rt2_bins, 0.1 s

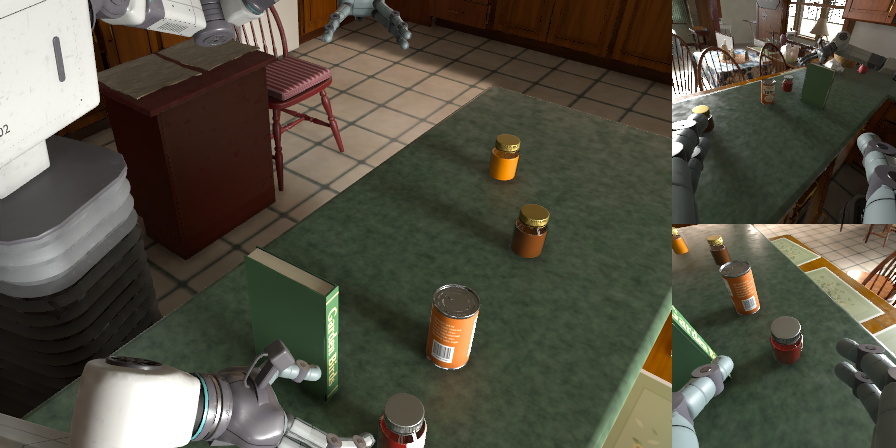R 766 -297 150, 54 62 -57, 76 -65 0, 91, tips 0 -54 146, 12 54 147, -12 54 147. L 563 397 296, 41 -86 -30, -89 -45 6, 126, tips 0 75 145, 12 -74 147, -12 -74 147. Camera 913 -660 709, -29 74 -61, 93 36 0

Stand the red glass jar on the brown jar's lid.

0 131 132 118 127 132 128 71 128 128 128 128 128 128 128 128 128 128 128 128 128 128 128 0 128 128 128 128 128 128 128 128 128
